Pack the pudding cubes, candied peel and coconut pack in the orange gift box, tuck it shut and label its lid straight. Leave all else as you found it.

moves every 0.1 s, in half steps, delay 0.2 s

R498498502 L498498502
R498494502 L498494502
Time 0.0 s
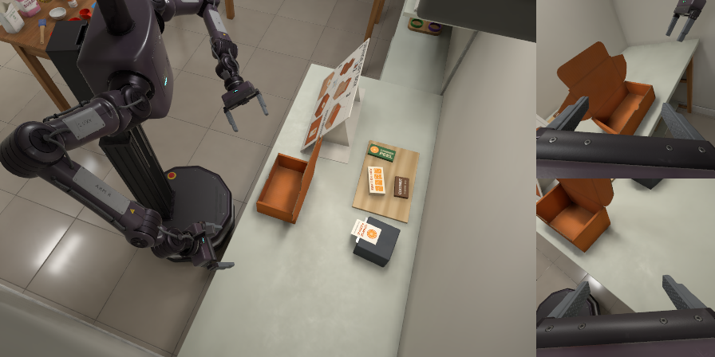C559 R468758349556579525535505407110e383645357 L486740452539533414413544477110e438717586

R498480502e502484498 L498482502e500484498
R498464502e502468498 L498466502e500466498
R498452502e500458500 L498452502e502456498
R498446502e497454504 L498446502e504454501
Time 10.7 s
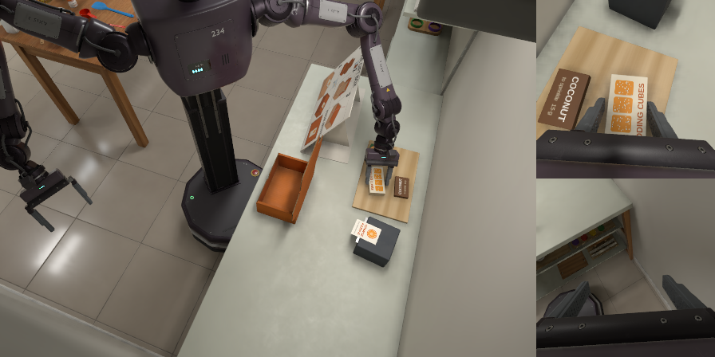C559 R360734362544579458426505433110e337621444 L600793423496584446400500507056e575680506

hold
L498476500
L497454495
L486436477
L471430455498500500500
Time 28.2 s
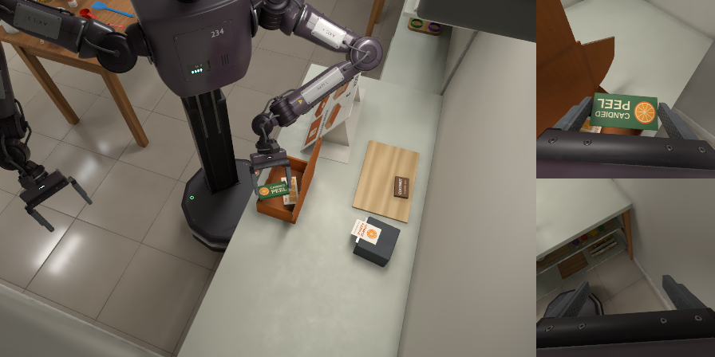C559 R360734362544579458426505433110e337621444 L507763401517573433404496471099e572680469

L542536552512480500500e507522544
L529520531510482500500e504532549
L515510517e500524535
hold
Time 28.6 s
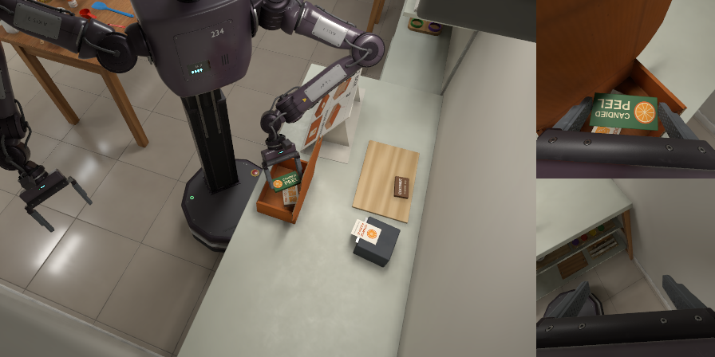C559 R360734362544579458426505433110e337622444 L518772414527579445411499455099e573683477

hold
L500498500
hold
L502502502
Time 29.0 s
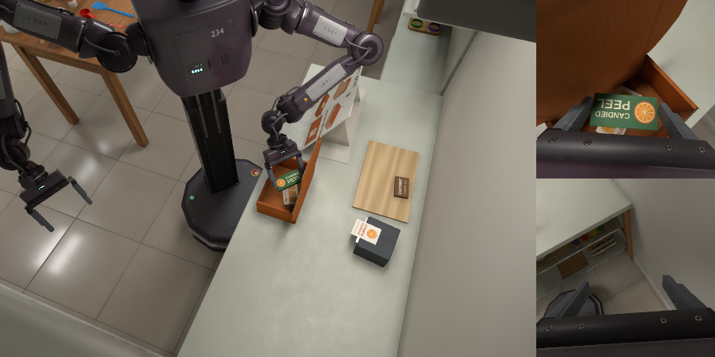C559 R360734362544579458426505433110e337622444 L518773414528579445411500454099e573684478

L504516503
L504532503
L504544501
L506550499
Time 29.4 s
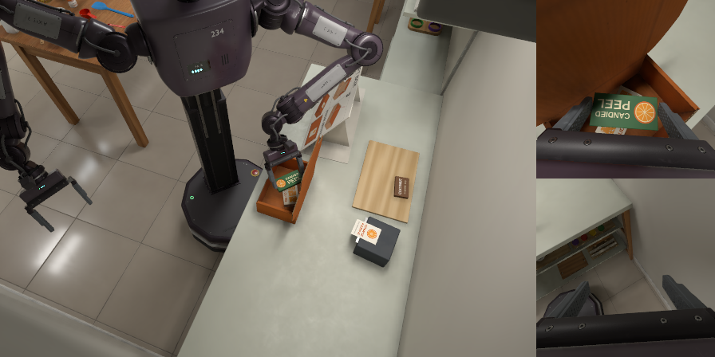C559 R360734362544579458426505433110e337621444 L519775414528579445411500454099e572684476

L506546501
L506536503
L504526503
L501518504500500500511
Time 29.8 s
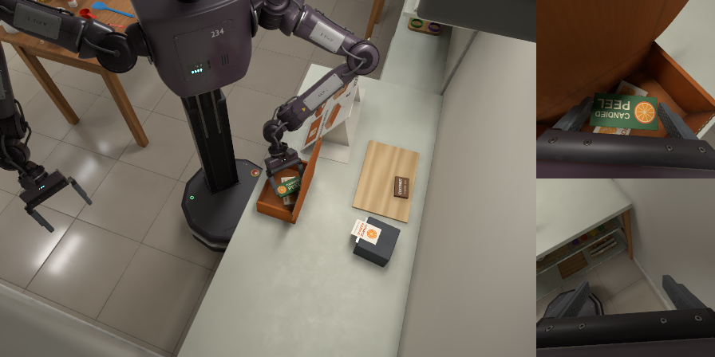C559 R360734362544579458426505433110e337621444 L520786414528579445411500454099e570687470

L501510504
hold
hold
hold
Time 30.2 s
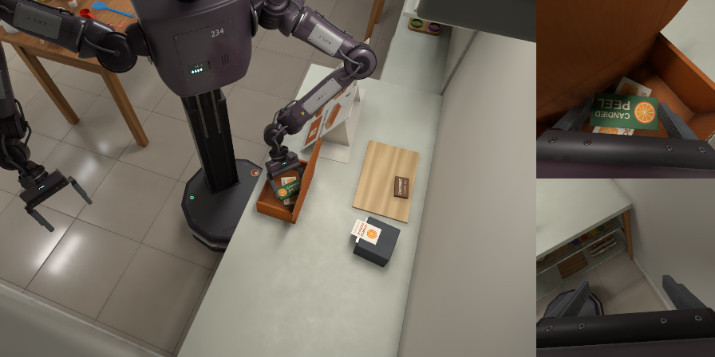C559 R360734362544579458426505433110e337621444 L520789414528579445411500454110e569688469

L500498502
hold
hold
hold
hold
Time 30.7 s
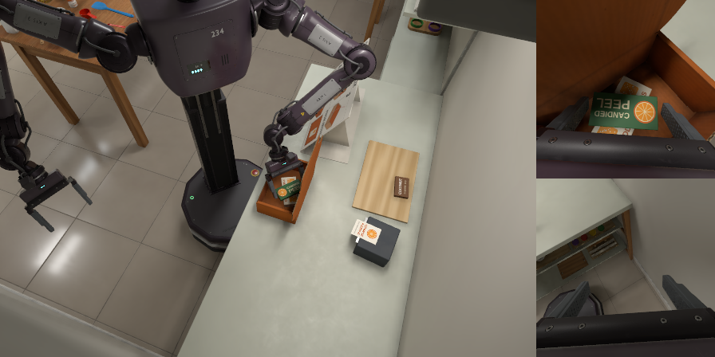C559 R360734362544579458426505433110e337621444 L520789414528579445411500454110e569688469

hold
L503500505
hold
L501500504
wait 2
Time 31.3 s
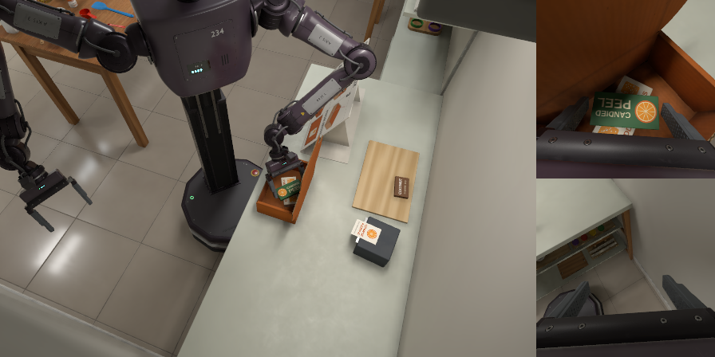C559 R360734362544579458426505433110e337621444 L520789414528579445411500454110e569688469

L502476502
L500452502
L498438500499504504500
L490434496499508506500
L469438481496516511500
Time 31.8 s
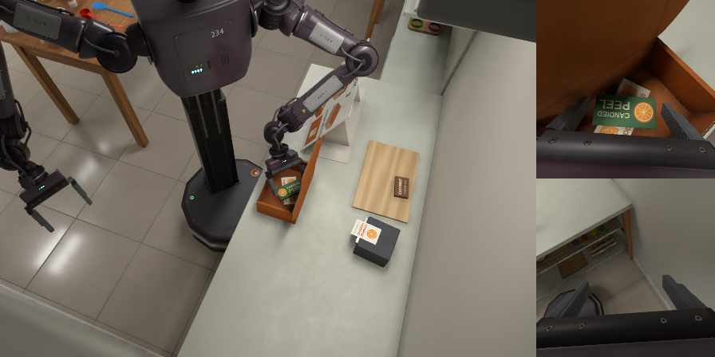C559 R360734362544579458426505433110e337621444 L520781414527579445410499455110e572684474

L448442461495522517500
L438440447495522517500
L435434442495520515500
L439430439498520514500
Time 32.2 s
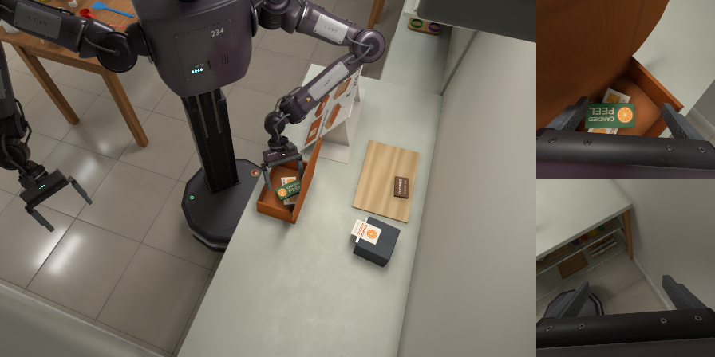C559 R360734362544579458426505433110e337622444 L511769407512579440406490467110e574682478

L446426436498518512468e488494449
L456424434496518511500
L467422432496518511500
L483422432496518511500
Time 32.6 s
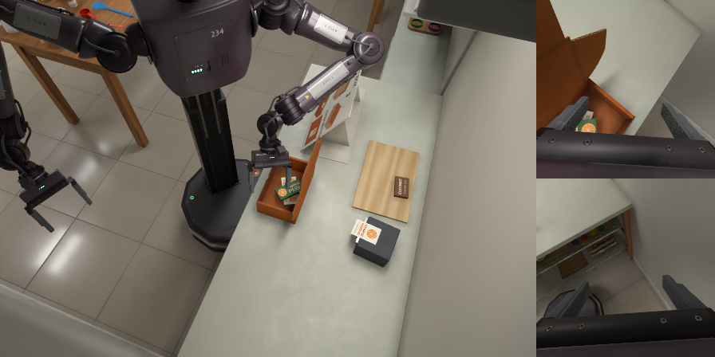C559 R360734362544579458426505433110e337621444 L498753393496578438404479481110e571681469

L504420432496518510500
L535428439497518508500
L563440452495518507500
L588460472495516505500
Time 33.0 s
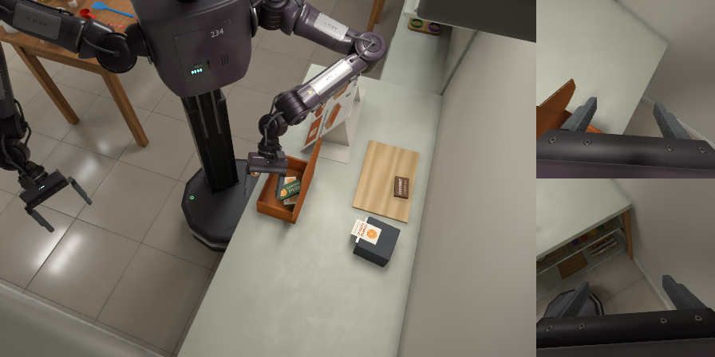C559 R360734362544579458426505433110e337621444 L496736377481576437404472495078e572674466

L601478489495514503500
L607494504496512501500
L609506516496508499500
L605516524496506497500
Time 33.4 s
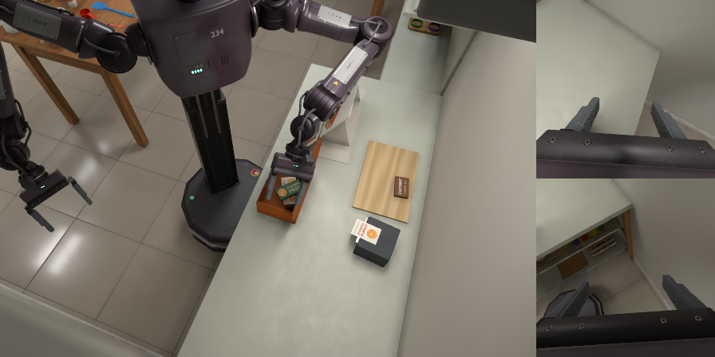C559 R360734362544579458426505433110e337621445 L516729372471573438405469507078e577670480

L605520528496506497500
L602524534498506498500e504486547
L601530537498504498500
L599532541497504495500
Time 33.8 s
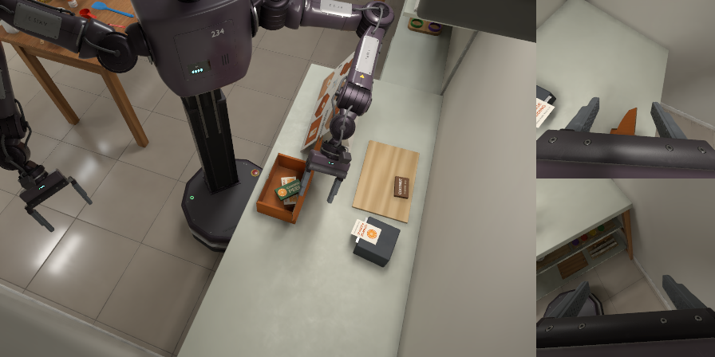C559 R360734362544579458426505433110e337621444 L539733377469572438405471513078e578668493

L596536545
L594536544499502496500
L594540546497504495500
L589542550497504495500
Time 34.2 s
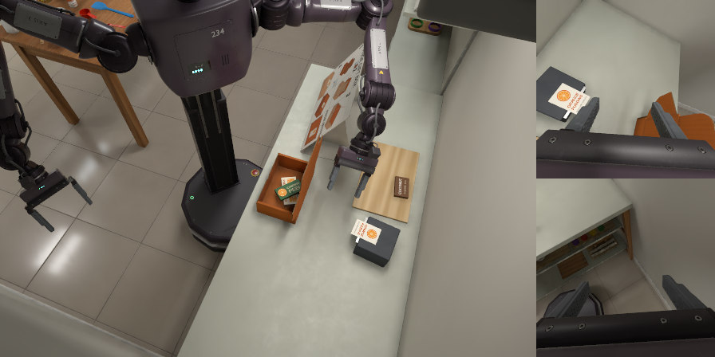C559 R360734362544579458426505433110e337621444 L561740385469572438405473516078e578667502

L589542552499502494500
L586544553499502494500
L586544553497500493500
L584548555497500493500
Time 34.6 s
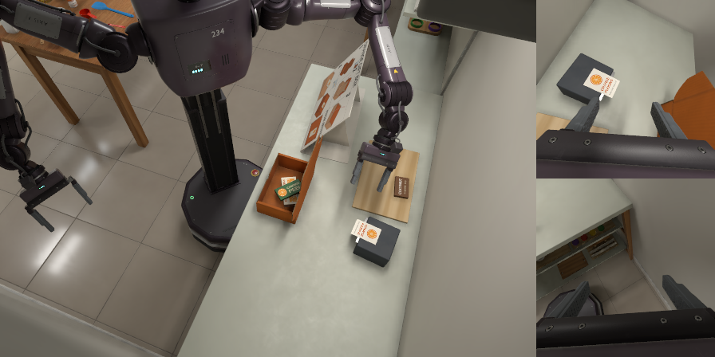C559 R360734362544579458426505433110e337621444 L583751397471572437404478519078e578668506

L580548556497502493500
L579550558497502493500
L579550558497500491500
L575552559498500489500
